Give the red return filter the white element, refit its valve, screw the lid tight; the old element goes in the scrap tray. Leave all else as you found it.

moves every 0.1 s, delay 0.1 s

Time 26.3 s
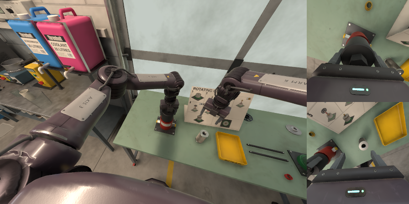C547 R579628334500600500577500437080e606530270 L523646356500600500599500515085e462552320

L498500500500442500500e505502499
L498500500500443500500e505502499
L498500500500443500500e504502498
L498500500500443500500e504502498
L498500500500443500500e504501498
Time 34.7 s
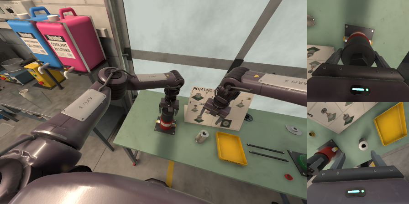C547 R579628334500600500577500437080e607530269 L523646356500600500402500518096e462553320

L498499498500500500500
hold
hold
hold
hold
L498500498500517500500
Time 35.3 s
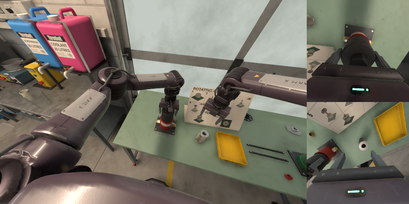C547 R579628334500600500577500437080e607530269 L523646356500600500402500518096e462553320

L498500498500535500500
L498499498500547500500e507490499
L498498498500554500500
L499498498500557500500
L499499499500557499500e507486498
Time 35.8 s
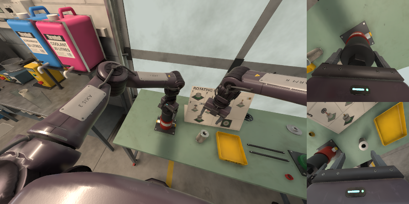C547 R579627334500600500577500437080e607530269 L523645355500600500443500582096e463548320

L498500499500558499500
L498499499501558500500
L499499498501558500500
L499499498500558500500e506497498
L498499499500557500500e502503500
